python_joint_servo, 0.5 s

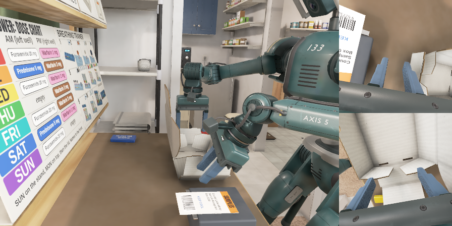R joints 72 33 -76 103 77 -98 -23, 439 -111 102, -1 0 -100, 100 2 -1, 84. L joints 51 68 -62 122 62 -58 59, 460 228 98, 47 -30 -83, 0 -94 34, 30. Torso joints 378. Base. Camera 596 795 387, -8 -97 -24, -100 7 3
right.servo_j([1.264, 0.570, -1.324, 1.799, 1.346, -1.706, -0.403])
right.gripper.move(0.084)
left.servo_j([0.894, 1.188, -1.084, 2.134, 1.085, -1.018, 1.033])
left.gripper.move(0.030)
torso.move(0.378)
base.move(0.000, 0.000, 0.000)

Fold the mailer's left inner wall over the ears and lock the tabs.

right.servo_j([1.263, 0.571, -1.323, 1.804, 1.346, -1.706, -0.399])
left.servo_j([0.896, 1.188, -1.082, 2.135, 1.087, -1.021, 1.034])
